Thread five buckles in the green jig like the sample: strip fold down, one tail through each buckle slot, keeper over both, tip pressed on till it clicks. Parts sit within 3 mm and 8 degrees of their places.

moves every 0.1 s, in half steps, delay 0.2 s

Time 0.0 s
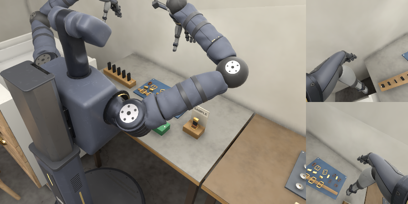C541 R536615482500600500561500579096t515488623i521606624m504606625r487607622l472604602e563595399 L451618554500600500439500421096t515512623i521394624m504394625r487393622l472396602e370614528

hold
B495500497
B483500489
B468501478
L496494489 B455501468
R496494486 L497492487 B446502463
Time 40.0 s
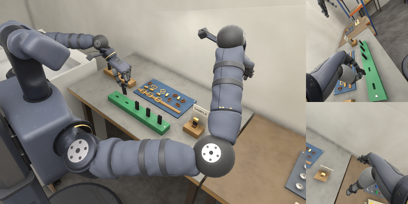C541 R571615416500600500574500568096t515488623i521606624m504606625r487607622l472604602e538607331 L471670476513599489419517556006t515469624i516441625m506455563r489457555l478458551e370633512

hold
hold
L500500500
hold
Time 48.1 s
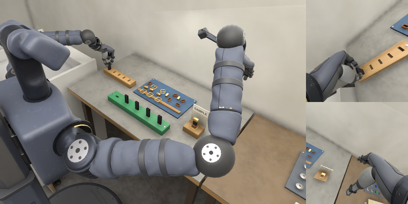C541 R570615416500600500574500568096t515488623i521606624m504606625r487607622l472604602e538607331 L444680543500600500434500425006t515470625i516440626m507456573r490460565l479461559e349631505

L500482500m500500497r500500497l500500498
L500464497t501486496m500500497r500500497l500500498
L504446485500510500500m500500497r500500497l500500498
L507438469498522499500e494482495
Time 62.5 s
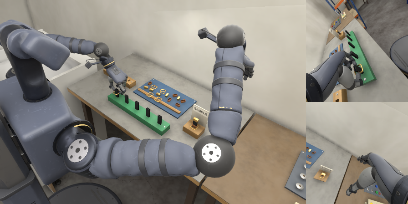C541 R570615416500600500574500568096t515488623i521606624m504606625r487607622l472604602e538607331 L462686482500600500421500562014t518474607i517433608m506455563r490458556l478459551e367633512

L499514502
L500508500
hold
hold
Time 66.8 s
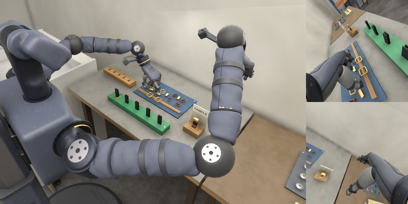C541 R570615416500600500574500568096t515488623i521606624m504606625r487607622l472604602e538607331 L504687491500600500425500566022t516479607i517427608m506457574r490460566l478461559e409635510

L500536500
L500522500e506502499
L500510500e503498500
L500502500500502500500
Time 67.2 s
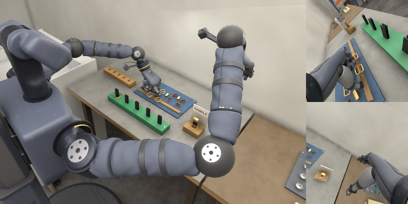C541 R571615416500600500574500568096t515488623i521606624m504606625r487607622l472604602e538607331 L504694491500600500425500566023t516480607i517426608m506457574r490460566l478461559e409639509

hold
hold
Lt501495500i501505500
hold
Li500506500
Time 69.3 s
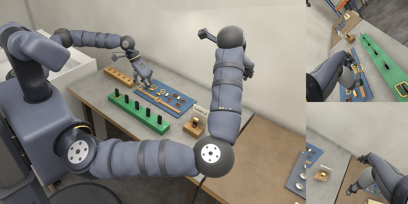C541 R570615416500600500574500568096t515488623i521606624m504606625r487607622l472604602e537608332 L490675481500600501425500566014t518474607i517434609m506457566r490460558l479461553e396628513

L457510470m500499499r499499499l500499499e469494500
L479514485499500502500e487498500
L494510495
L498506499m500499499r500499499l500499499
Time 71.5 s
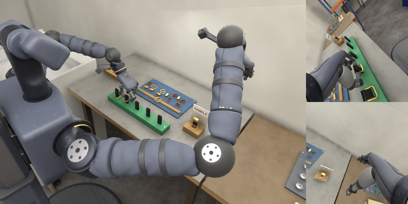C541 R571615416500600500574500568096t515488623i521606624m504606625r487607622l472604602e538607331 L475686471500600500426500567015t518474607i517434609m506455562r490458556l478458551e385632514

L498516499
hold
hold
hold
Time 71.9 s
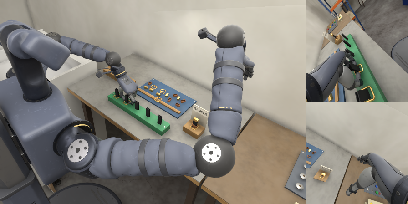C541 R571615416500600500574500568096t515488623i521606624m504606625r487607622l472604602e538607331 L475691471500600500426500567015t518474607i517434609m506455562r490458556l478458551e385634513

Lt500498499i501504498
Lt501500500i500501500
Lt500502500i500498500
Lt499503500i499497500
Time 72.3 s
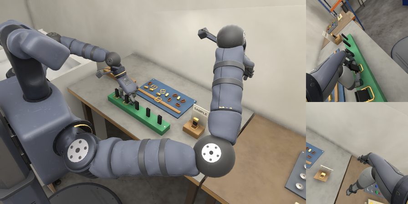C541 R570615416500600500574500568096t515488623i521606624m504606625r487607622l472604602e538607331 L475691471500600500426500567015t518474607i517434609m506455562r490458556l478458551e385634513

Lt499505500i499494500m500500501
Lt499502500m500501505r500502503l500501501
Li500498499m500501506r500502506l501502505
Lm500500506l500502504
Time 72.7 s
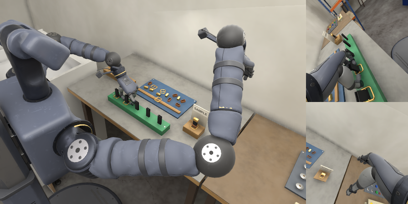C541 R570615416500600500574500568096t515488623i521606624m504606625r487607622l472604602e538607331 L475691471500600500426500567021t517478607i517429609m506455563r490458556l478458551e385634513

L500492500m500500506l501502506
L500478500m500500505r500500502e502482501
L500454500m500501504r500500502l501501504
L500428500r500500502
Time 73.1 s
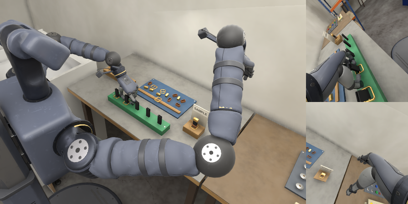C541 R570615416500600500574500568096t515488623i521606624m504606625r487607622l472604602e538607331 L475690471500600500426500567020t517478607i517429608m506456571r490460562l478461557e385634513

L503418500r500500502l500500501
L509428502r500500502
L534452509r500500502
L566474520500498500500e561482495
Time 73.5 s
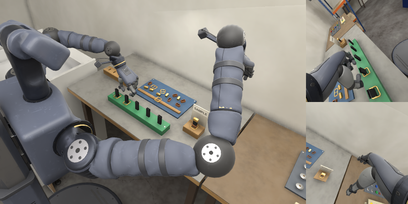C541 R570615416500600500574500568096t515488623i521606624m504606625r487607622l472604602e538607331 L476675471500600500426500567020t517478607i517429608m506457574r490460565l479461559e384628513

L594490527
L610500530500498500500
L613512530500496500500
L608526531
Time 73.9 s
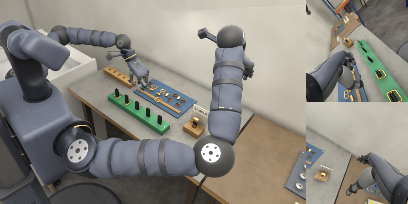C541 R570615416500600500574500568096t515488623i521606624m504606625r487607622l472604602e537607331 L491670475500600500425500566020t517478607i517429608m506457574r490460566l478461559e396625512

L589544526501498498500e581520473
L560562518501498498500
L532560511
L512546504
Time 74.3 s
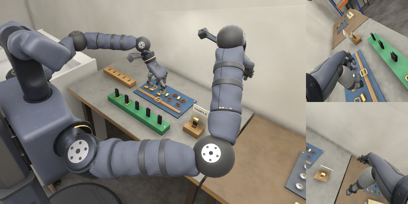C541 R571615416500600500574500568096t515488623i521606624m504606625r487607622l472604602e537607332 L512677481499600500424500565020t517478607i517429608m506457574r490460566l478461559e416628507

L502524501
L497510500
hold
hold
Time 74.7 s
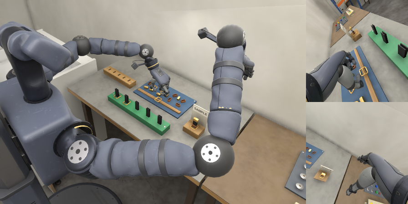C541 R570615416500600500574500568096t515488623i521606624m504606625r487607622l472604602e537607332 L515685482500600500423500564020t517478607i517429608m506457574r490460566l478461559e420634506

L500500500
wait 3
L500510500500502500500t500502500i500497500
L500520500500504500500
L500534500500504500500
L500542500
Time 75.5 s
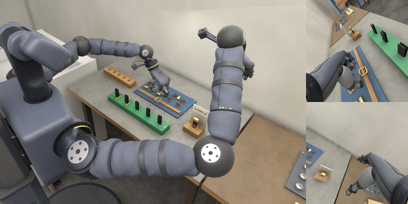C541 R570615416500600500574500568096t515488623i521606624m504606625r487607622l472604602e537607332 L514687482500600500424500565021t517479607i517427608m506457574r490460566l478461559e420634506

L500536500500502500500
L500522500
L500510500
hold
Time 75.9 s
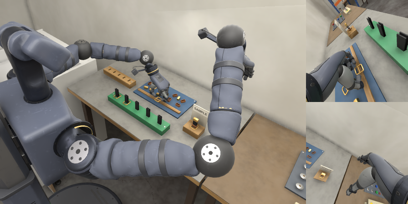C541 R571615416500600500574500568096t515488623i521606624m504606625r487607622l472604602e537607332 L515694482500600500425500566023t517480607i517426608m506457574r490460566l478461559e420639505

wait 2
Lt500495500i500505500
hold
Li500505500
Lt500498500i500505500
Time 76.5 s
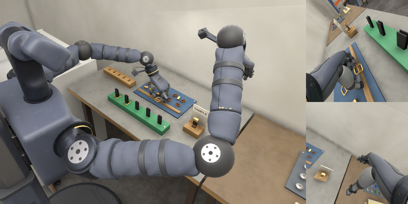C541 R571615416500600500574500568096t515488623i521606624m504606625r487607622l472604602e537607332 L515695482500600500425500566022t517479607i517427608m506457574r490460566l478461559e420639505

Li500505500
Lt501499500i501505500
Lt500502499i500501499
Lt500498499i500502499m500500499r500500499
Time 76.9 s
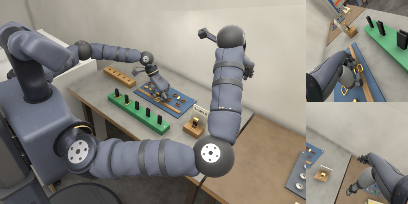C541 R571615416500600500574500568096t515488623i521606624m504606625r487607622l472604602e537607332 L515695482500600500425500566014t517474607i517433608m506457574r490460566l478461559e420639505

Lt500495498i501504498m500500497r500500497l501500497
hold
L500492500t500494498i501507498m500500497r500500497l501499497
L500480500t500495498m500500497r500500497l501499497
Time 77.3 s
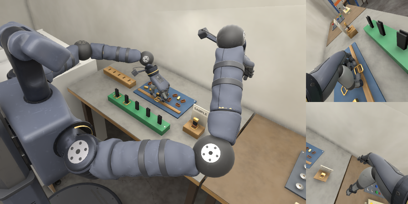C541 R571615416500600500574500568096t515488623i521606624m504606625r487607622l472604602e537607332 L515695482500600500425500566014t517475607i517434608m506457573r490460565l479461559e420639505

L495456496m500500497r500500497
L487430487m500500497r500500497l500500498e485458509
L469420472m500500497r500500497l500500498e474448513
L445428453e455450517
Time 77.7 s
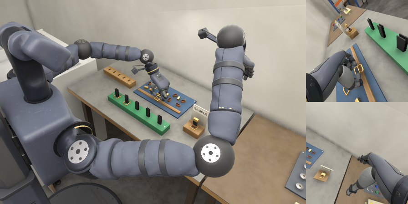C541 R571615416500600500574500568096t515488623i521606624m504606625r487607622l472604602e537607332 L514691482500600500425500566014t517474607i517434608m506457569r490460561l479460555e420637505

L428446439500498500500m500500497r500499498l500499498
L419464432
L422482434
L433496443m500499498r499499499l500499499
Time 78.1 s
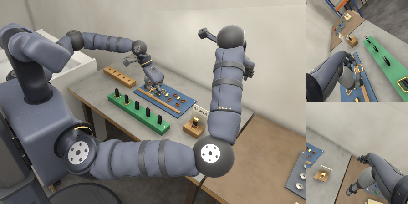C541 R571615416500600500574500568096t515488623i521606624m504606625r487607622l472604602e537608332 L504676473500600501425500566014t517474607i517434608m506457566r490460558l479460552e411627509

L452504458e472490506
L473512476499498502500
L488512490m500499500r500499499
L495508496
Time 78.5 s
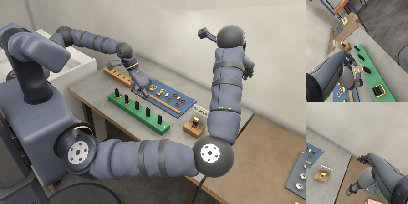C541 R570615416500600500574500568096t515488623i521606624m504606625r487607622l472604602e537608332 L490674461500600501425500566014t517474607i517434608m506456563r490459557l478459551e401624511

hold
hold
hold
hold
hold
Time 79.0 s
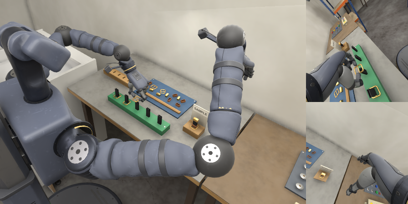C541 R571615416500600500574500568096t515488623i521606624m504606625r487607622l472604602e537607332 L488676459500600500424500565015t517474607i517434608m506455563r490458556l478459551e400624512

hold
L503510500500504500500
L503518500500506500500
L503518500
L502512501
L500512500
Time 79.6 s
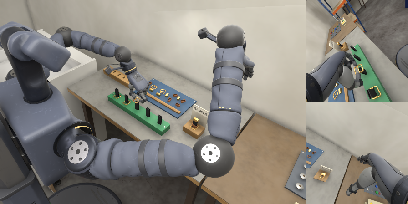C541 R571615416500600500574500568096t515488623i521606624m504606625r487607622l472604602e537607332 L489678459500600500426500567015t517474607i517434608m506455563r490458556l478459551e401626511

L498512499
L500516500
L499520502
L499526502
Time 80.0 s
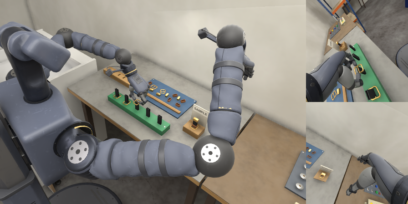C541 R570615416500600500574500568096t515488623i521606624m504606625r487607622l472604602e537607332 L489681459500600500426500567015t517474607i517434608m506455563r490458556l478459551e402627512

L500530500
L500534500
L500532500e503512500
L500524500e499508502
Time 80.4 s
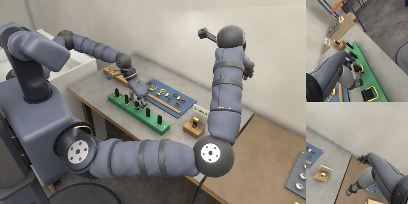C541 R570615416500600500574500568096t515488623i521606624m504606625r487607622l472604602e537607332 L489686459500600500426500567015t517474607i517434608m506455563r490458556l478459551e402630512

L500516500e500504500
hold
hold
hold
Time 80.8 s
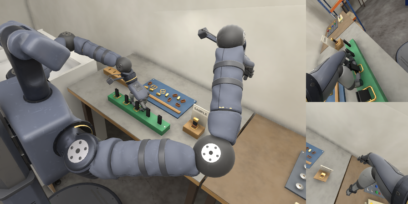C541 R570615416500600500574500568096t515488623i521606624m504606625r487607622l472604602e537607332 L489691459500600500426500567015t517474607i517434608m506455563r490458556l478459551e402632512

Lt500496498i501505498r500499500
Lt500499499i500502499
Lt500501500i500499500r500501500
Lt500503500i500498500r500501500
Lt499504500i499496500
Li499495500m500501504r500501502l500501502
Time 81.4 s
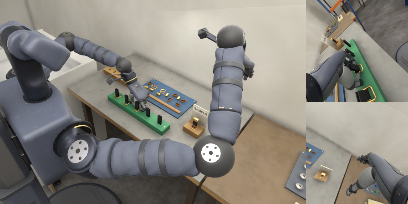C541 R570615416500600500574500568096t515488623i521606624m504606625r487607622l472604602e537607332 L489691459500600500426500567015t517475607i517434608m506455563r490458556l478459551e402632512

Lm500502507r500501506l501502505
Lt500500499m500502508l500501504
L500498500m500500506
L500484500i500500499m500500504r500500502l500500502
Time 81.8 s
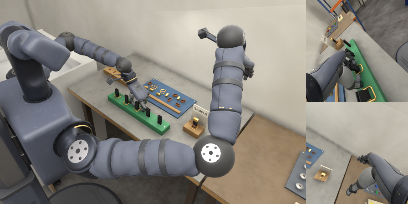C541 R570615416500600500574500568096t515488623i521606624m504606625r487607622l472604602e537607332 L489691459500600500426500567021t516478607i517429608m506456567r490459559l478460553e402632512

L500464500r500500502
L500436500m500500502r500500502
L499416502r500500502l500500502e493458499
L502420507500494500500r500500502
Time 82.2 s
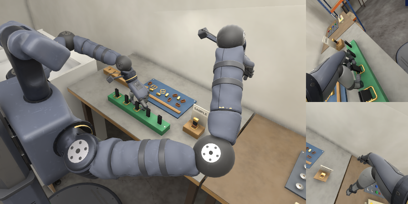C541 R571615416500600500574500568096t515488623i521606624m504606625r487607622l472604602e537607332 L489688459500600500426500567020t517478606i517429608m506457573r490459563l478460557e402631512

L506440518500484500500
L516464541500464500500l501500501
L522482562500446500500
L526494573500438500500e483474499
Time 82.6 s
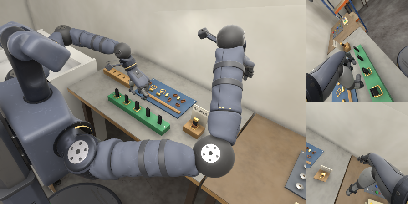C541 R570615416500600500574500568096t515488623i521606624m504606625r487607622l472604602e537607332 L490672461500600500422500563020t517478606i517428607m506457574r490459565l478460558e400623511

L528498577500434500500e493474497
L528500577500432500500e498478496
L528500577501432498500e507480495
L528500577501432498500e515484494
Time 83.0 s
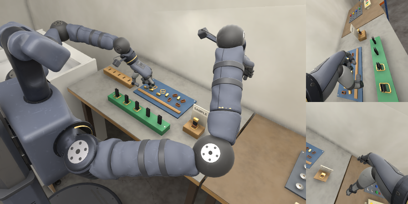C541 R570615416500600500574500568096t515488623i521606624m504606625r487607622l472604602e537607332 L495670476500600500403500525020t517478606i517428607m506457574r490459566l479460559e397618511

L528500577500432500500e525484492
L529502575500432500500
L529504575502432501500
L527522571502436501500
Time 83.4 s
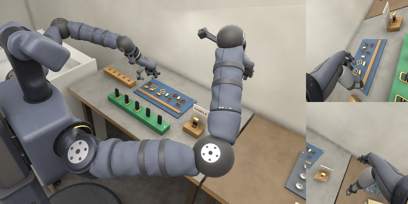C541 R570615416500600500574500568096t515488623i521606624m504606625r487607622l472604602e537607332 L501670492500600499403500475020t517478606i517428607m506457574r490459566l479460559e400614510

L524542563501442498500
L516566544501460498500e539522493
L508576525502478501500
L502562510500490500500
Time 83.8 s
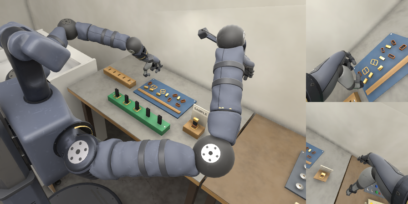C541 R571615416500600500574500568096t515488623i521606624m504606625r487607622l472604602e537607332 L507674507500600500425500434020t517478606i517428607m506457574r490459566l479460559e409615508

L500540500
L498518499
L498506499
hold
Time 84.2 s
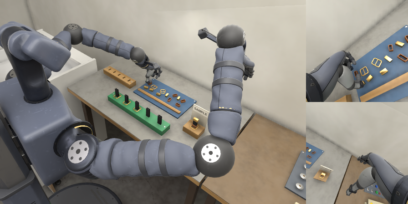C541 R571615416500600500574500568096t515488623i521606624m504606625r487607622l472604602e537607332 L508687511500600500432500426020t517478606i517428607m506457574r490459566l479460559e413620508

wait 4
L500508500t500502500i500498500
L500520500502498501500
L500534500
L498542499
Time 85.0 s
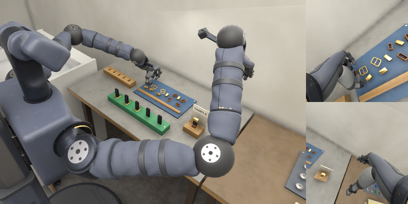C541 R570615416500600500574500568096t515488623i521606624m504606625r487607622l472604602e537607332 L508688511500600500432500427021t517479606i517428607m506457574r490459566l479460559e413621508

L497536500
L500522500
hold
L498514499t500501501
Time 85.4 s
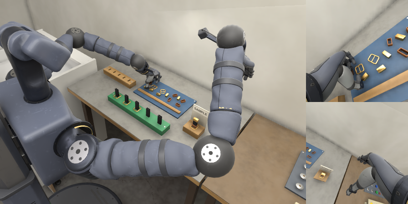C541 R571615416500600500574500568096t515488623i521606624m504606625r487607622l472604602e537607332 L508695511500600500433500426023t516480606i517427607m506457574r490459566l479460559e414625508

hold
Lt501503502
hold
Lt501499502i500504500
